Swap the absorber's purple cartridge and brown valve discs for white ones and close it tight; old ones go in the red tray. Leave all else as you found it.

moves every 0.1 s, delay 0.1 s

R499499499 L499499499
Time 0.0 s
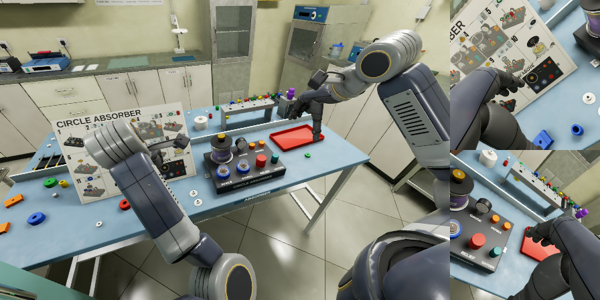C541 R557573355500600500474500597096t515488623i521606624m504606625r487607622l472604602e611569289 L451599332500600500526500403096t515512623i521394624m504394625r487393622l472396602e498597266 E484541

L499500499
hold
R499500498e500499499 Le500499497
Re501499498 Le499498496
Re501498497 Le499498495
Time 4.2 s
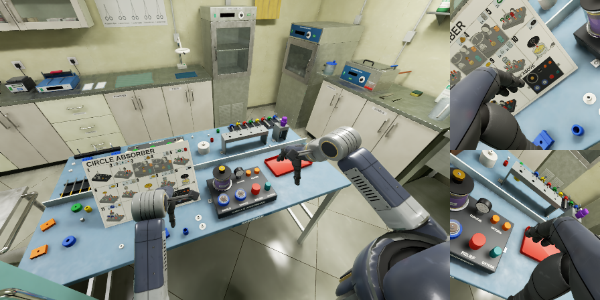C541 R557620355500600500474500597096t515488623i521606624m504606625r487607622l472604602e608600273 L451646332499600499526500403096t515512623i521394624m504394625r487393622l472396602e464635241 E484541

Le481504501
Le482504501
Le483503501
L500500498
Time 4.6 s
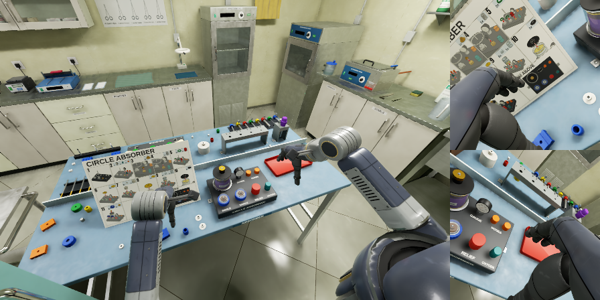C541 R557620355500600500474500597096t515488623i521606624m504606625r487607622l472604602e609600273 L451646332500600500526500403096t515512623i521394624m504394625r487393622l472396602e456637241 E484541

Le494501501
hold
hold
hold
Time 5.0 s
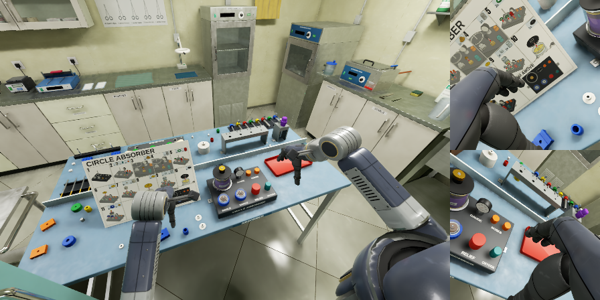C541 R557620355500600500474500597096t515488623i521606624m504606625r487607622l472604602e609600273 L452646331500600499526500403096t515512623i521394624m504394625r487393622l472396602e455637241 E484541

Re493510502 L499499499
Re482525505
R499499499e474533507
Re471532508
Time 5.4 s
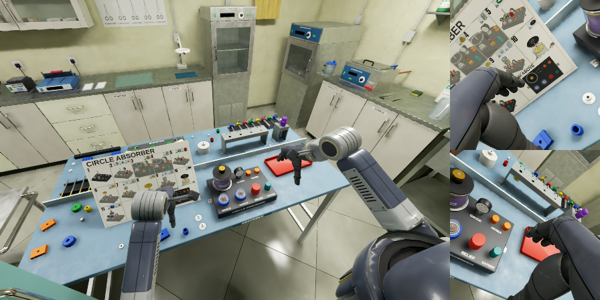C541 R557620355499600500474500597096t515488623i521606624m504606625r487607622l472604602e602609275 L452646332500600500526500403096t515512623i521394624m504394625r487393622l472396602e455637241 E484541

Re470528508
Re470525508
Re469522508
Re469519509
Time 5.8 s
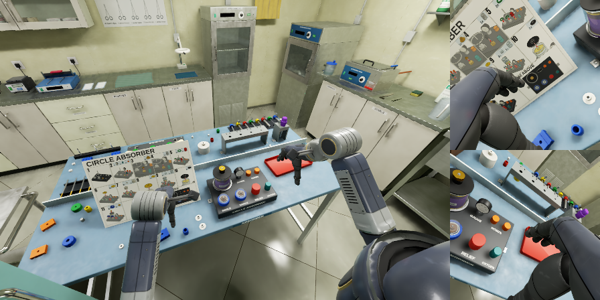C541 R557620355499600500474500597096t515488623i521606624m504606625r487607622l472604602e589621278 L452646332500600500526500403096t515512623i521394624m504394625r487393622l472396602e455637241 E484541

Re470516509
Re471514509
Re472511508
Re472509508
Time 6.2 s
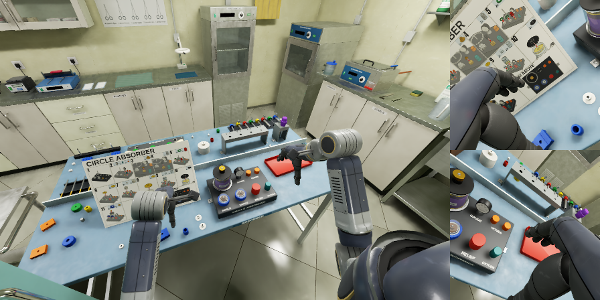C541 R557620355499600500474500597096t515488623i521606624m504606625r487607622l472604602e576627281 L452646331500600500526500403096t515512623i521394624m504394625r487393622l472396602e455637241 E484541

Re473507508
Re478505506
hold
hold
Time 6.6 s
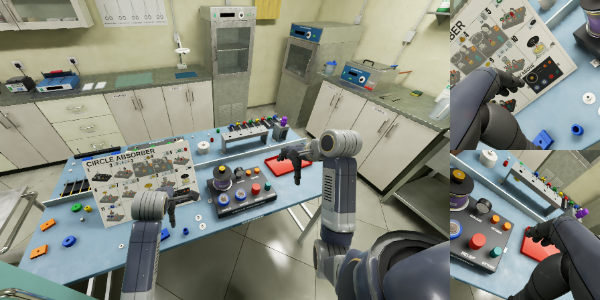C541 R557621355499600500474500597096t515488623i521606624m504606625r487607622l472604602e567629284 L452646331500600500526500403096t515512623i521394624m504394625r487393622l472396602e455637241 E484541

hold
hold
Ri501500500r500489501l500498501
Ri502500500m501500500r500458494l502476507
Ri502500500m502500500r502437467l506446496
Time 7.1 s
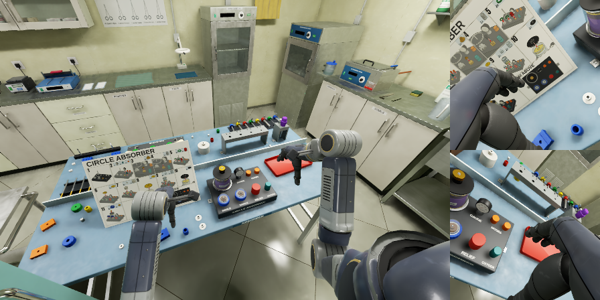C541 R557621355500600500474500597096t515488623i522605624m504606625r487598622l472602604e567629284 L452646331500600500526500403096t515512623i521394624m504394625r487393622l472396602e455637241 E484541

Rm502500500r503451448l507440468
Rl505463455
Rl501490466
hold
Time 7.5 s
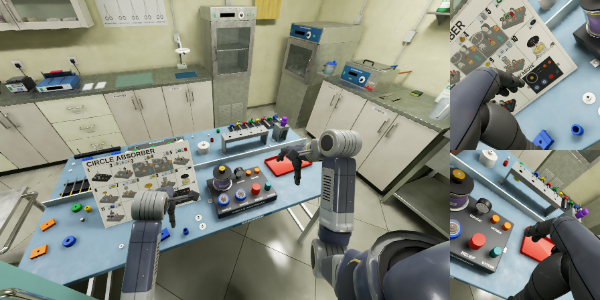C541 R557621355500600500474500597096t515488623i523606624m506606625r490539572l479537569e567629284 L452646331500600500526500403096t515512623i521394624m504394625r487393622l472396602e455637241 E484541

Rt500501500i500498501m500499500r500501495l500501494 Lt500499500i500501500m500501500r500501500
R494500498500502500500t500509501i500488501m500491500 L499500497t500491501i500509501m500509500r500509500l500507504
R485500498500504500500t500512501i500486501m500488500 L498500495t500488501i500513501m500512500r500512500l500509505
R474501497500508500500t500515501i501489500m500488500 L497502490499500499500t500485501i500513501m500512500r500512500l501509504
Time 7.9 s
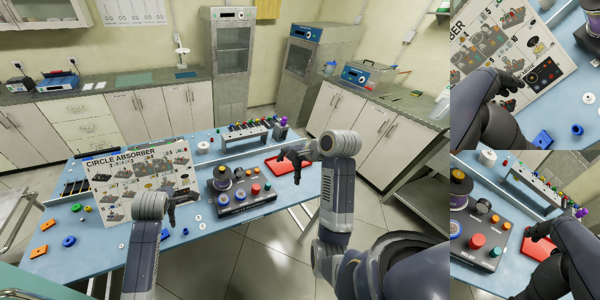C541 R556621355500600500476500597090t515494624i523597626m506601625r490540567l479539560e566630284 L451646331500600500526500403091t515506624i521401625m504400625r488399622l472400604e454638240 E484541

R465503497500513500500t500513500i501490500m500488500 L495503484498500499500t500487500i500512500m500512500r500512500l501510504
R459504497501516500500t500513500i500489500m500488500 L494505478497500499500t500488500i500511500m500512500r500512500l500508502
R458504497501517500500t500514500i500489500m500488500 L493506474496500499500t500487500i500510500m500512500r500512500l500513501
R459505497500518500500t500512500i500489500m500488500 L492507469495500499500t500489500i500510500m500512500r500512500l500512500
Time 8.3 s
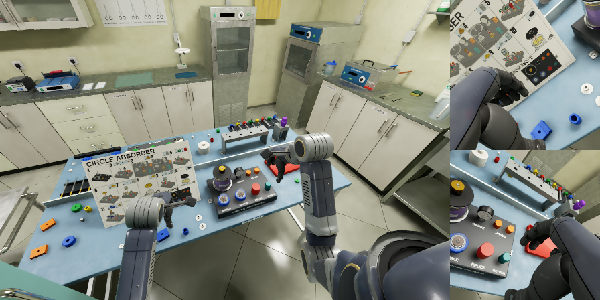C541 R541622354500600500496500600058t515511624i524582626m506585625r490540566l479539560e559631284 L450648324501600496526496404059t515490624i521417626m504415625r488415622l473413609e452639234 E484541

R459506497500518500500t500501500i500499500m500499500 L491508465495500499500t500497500i500501500m500501500r500505500l500505500
R459506498500517500500t500505499i500496499m500497499r500500499l500501499 L491510461494500498500t500490498i500506499m500502499r500504500l500503500
R459507497500517500500t500502500i500496500m500495500r499500500l500501500 L490511457494500498500t500501500i500502500m500501500r500502500
R459509497500518500500t500503500i500496500m500495500r499500500 L488511454493500498500t500494499i500506499m500505499
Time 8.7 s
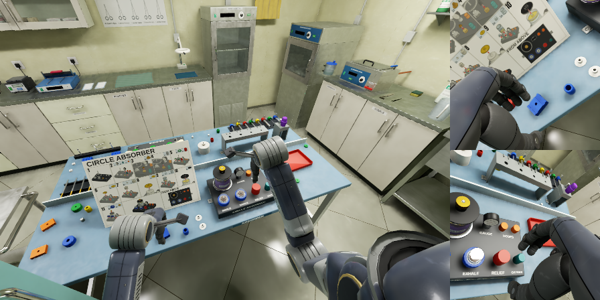C541 R523625354500600500522500598043t515519624i524576625m506578625r490540566l478539559e551630288 L446652308503599488526488404041t515479624i521424625m504422625r488424622l473422609e446640221 E484541

R460511497500518500500t500499500i499500500m500499500r500500501 L488512452492500498500t500502500i500501500m500503500
R461513498500517500500t500508499i499496499m500497499r501500499l501500499 L488513451492500498500t500495500i500503500m500501500
R463515498500517500500t500499500i500499500m501500500r501500500l501500500 L488513451493500498500t500503501i500499501m500501501
R467518498500517500500t500507499i500496499m500496499r500500499l500500499 L488512451493500498500
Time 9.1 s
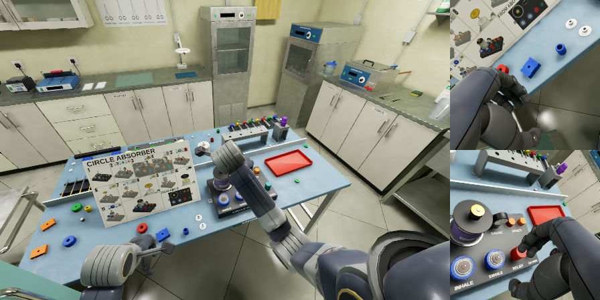C541 R506631354500600500547500588034t515523624i523571625m506573625r490540566l479539559e540627293 L441658287506597478526477406036t515477624i521428625m504425625r488425622l473423609e439637202 E484541

R473521498501517500500t500498501i501502501m500500501r499500500l500500501 L489512450492500498500i500498500
R482520498501514501500 L490512452492500498500t500501500e489477455
R491516499500510501500 L490512454493500498500e491474457
R498510499500505500500 L490511457494500498500
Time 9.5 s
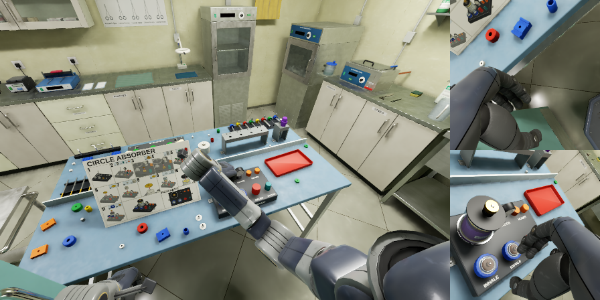C541 R495639353500600500566499575036t515522625i524573626m506573626r490540566l479539560e533626293 L436663266509594467525466409040t515481625i521426625m504426626r488425622l473423609e434626182 E484541

R501504499t500499500 L491510461494500498500
Rr501500500 L493509465495500499500
L494508469495500499500
L495506474496500499500
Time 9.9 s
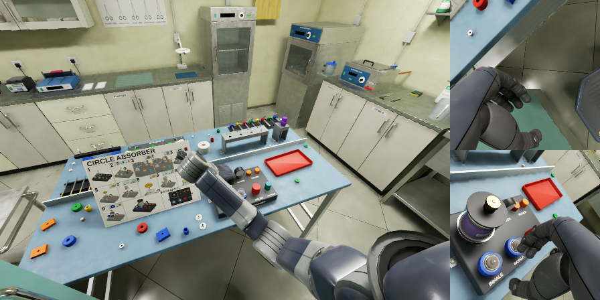C541 R495641353501600500568499574037t515521625i524573626m506573626r490540566l479539560e533626293 L432667249511591459524458413040t515481624i521426625m504426626r488425622l473423609e435614168 E484541

L495505478497500499500
L496504484498500499500
L498503490498500500500
L500501494
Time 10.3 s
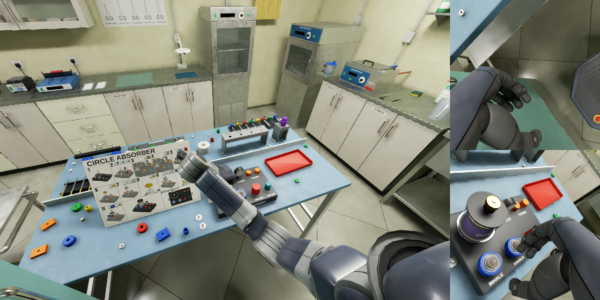C541 R495641353501600500568499574037t515521625i524573626m506573626r491540566l479539560e533626293 L430669241512589456523454414040t515481624i521426625m504426626r488425622l473423609e436609164 E484541

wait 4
R501499499
hold
R501499499 L501499499
hold
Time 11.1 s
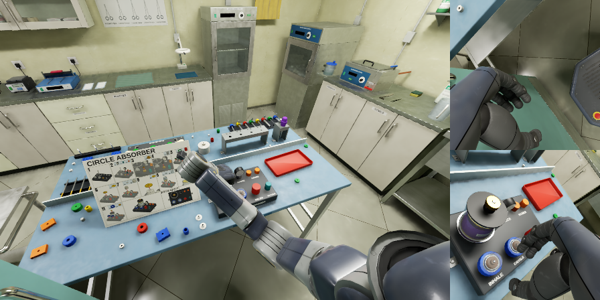C541 R495641353501600500568499574037t515521625i524573626m506573626r491540566l479539560e533626293 L430669240512588455524453415040t515481624i521426625m504426626r488425622l473423609e436608163 E484541

R501499499
L501500499
B501499501
B505493505
B514482512
B523471520
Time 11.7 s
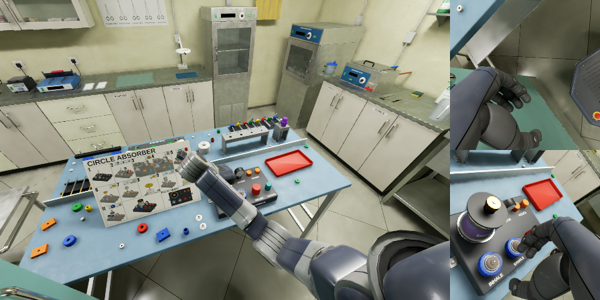C541 R495641354501600501567499574037t515521625i524573626m506573626r491540566l479539560e535626296 L430670241512588455523453415040t515481624i521426625m504426626r488425622l473423609e439608166 E484541

R505502504499501501500 B530462526
B535456529
R502501503 B537454531
B535457530
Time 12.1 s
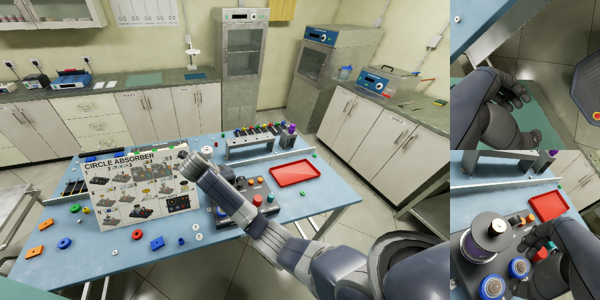C541 R495641354500600500568500573037t515521625i524573626m506573626r491540566l479539560e534626297 L430669240512588455524453415040t515481624i521426625m504426626r488425622l473423609e439608165 E484541

B530462527
B524470521
B516480514
B507491506
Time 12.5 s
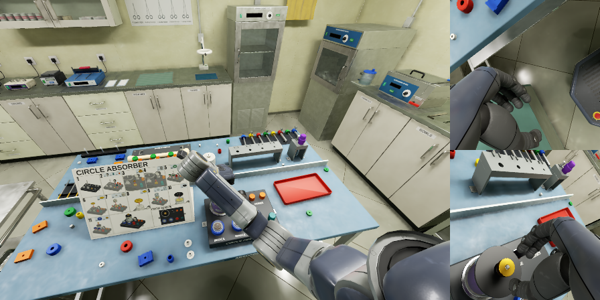C541 R495641353500600500568500573037t515521625i524573626m506573626r491540566l479539560e532626293 L429669239512588455524453415040t515481624i521426625m504426626r488425622l473423609e436608162 E484541

hold
hold
hold
hold
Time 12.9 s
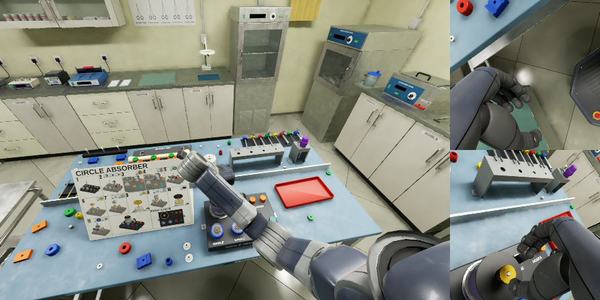C541 R495641353500600500568500573037t515521625i524573626m506573626r491540566l479539560e533626294 L430669240512588455524453415040t515481624i521426625m504426626r488425622l473423609e437608164 E484541

hold
hold
hold
hold
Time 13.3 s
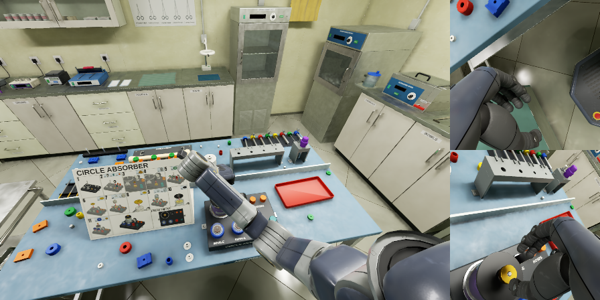C541 R495641353500600500568500573037t515521625i524573626m506573626r491540566l479539560e533626293 L430669240512588455524453415040t515481624i521426625m504426626r488425622l473423609e436608163 E484541

hold
E500501
E497515
E493538
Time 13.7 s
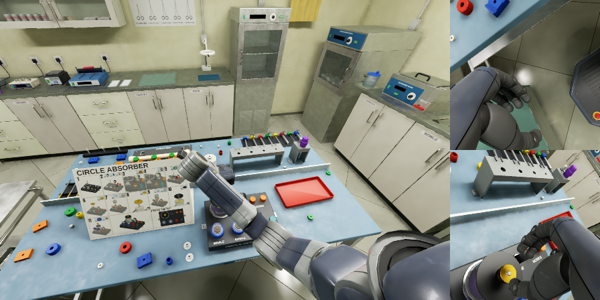C541 R495641353500600500568500573037t515521625i524573626m506573626r491540566l479539560e533626294 L430669240512588455524453415040t515481624i521426625m504426626r488425622l473423609e436608164 E484541

E490558
E490559
E493541
hold
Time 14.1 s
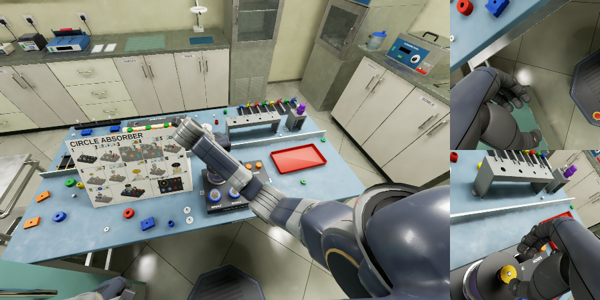C554 R490636355500600500565500576037t515521625i524573626m506573626r491540566l479539560e530621297 L429664240514588455527453416040t515481624i521426625m504426626r488425622l473423609e439603163 E482554

hold
hold
hold
hold
hold
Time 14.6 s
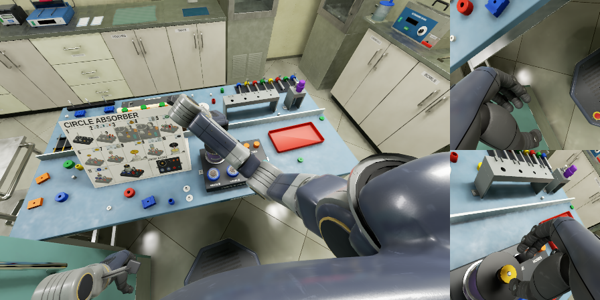C556 R489635356500600500565500576037t515521625i524573626m506573626r491540566l479539560e530620298 L429663240514588455527453416040t515481624i521426625m504426626r488425622l473423609e439602163 E482556

R501508497
R501516495
R500521495
R500522497
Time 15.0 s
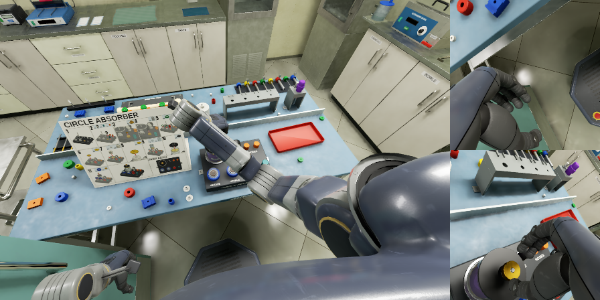C556 R489641355500600500565500576037t515521625i524573626m506573626r491540566l479539560e531622295 L429663240514588455527453416040t515481624i521426625m504426626r488425622l473423609e439602163 E482556

R501518498
R501511499t500505500i500494500m500495500
R501505500t500506500i500493500m500494500
Rt500506500i500492500m500494500
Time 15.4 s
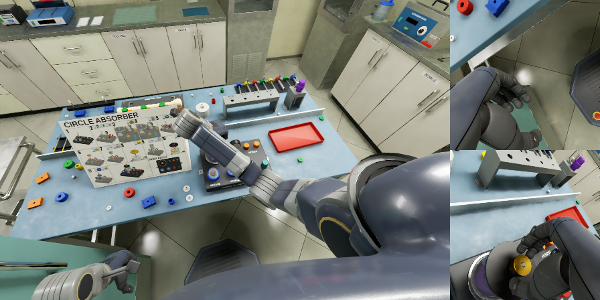C556 R489646355500600500565500576029t515525625i524568626m506569626r491540566l479539560e532624293 L429663240514588455527453416040t515481624i521426625m504426626r488425622l473423609e439602163 E482556

Rt500505500i500492500m500494500
Rt500501499i500497499m500499499
Rt501508498i499495498m500496498r500500499l500500499
Rt501515496i498493497m500494497r500500497l500500497
R500499498500497500500t501516496i498492498m500493498l501500497
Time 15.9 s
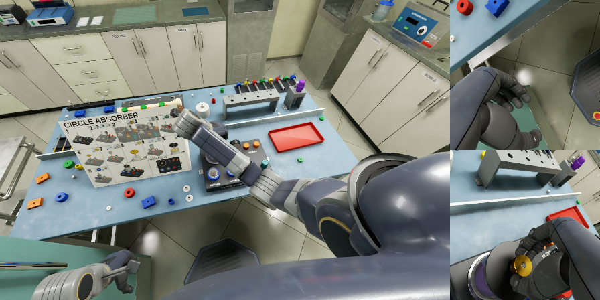C556 R489647355500600500565500576023t515527624i524565626m506566625r491540565l479539559e532624292 L429663240514588455527453416040t515481624i521426625m504426626r488425622l473423609e439602163 E482556

R501499499500479500500t501516495i498491497m500492497r500500497
R501499499500460501500t501517495i498489497r499500497l501501498
R501499498500451501500m499491497l500500498
R501499498500449500500t501519495i499489497r500500497l500500498
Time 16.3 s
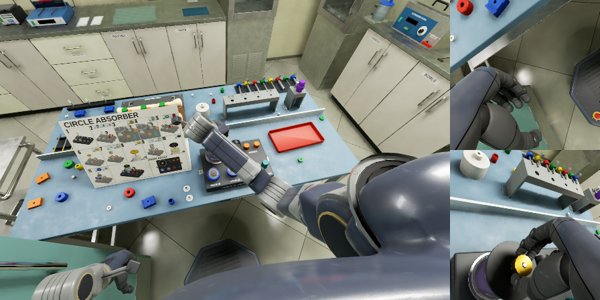C556 R489647354500600499521501598023t515528624i524565626m506566625r490540561l479540556e541628285 L429663240514588455527453416040t515481624i521426625m504426626r488425622l473423609e439602163 E482556

R501499499500449500500t502521493i499488496m500490496l500500498
R501499499501449500500t502523492i498486495m500489495r500501497l500501498e520504489
R501499499501449501500l500501498
R501499499500450500500i498487496m500489496r500501498l500501498
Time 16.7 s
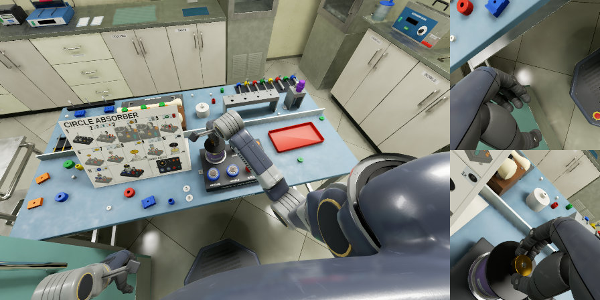C556 R489647354500600500447500585022t515529624i524564625m506566625r490541558l478541553e549630281 L429663240514588455527453416040t515481624i521426625m504426626r488425622l473423609e439602164 E482556

R501499499500449500500r500501498l500501498
R501499499500449500500
R501499499500449501500
R500499499500449501500r499502499
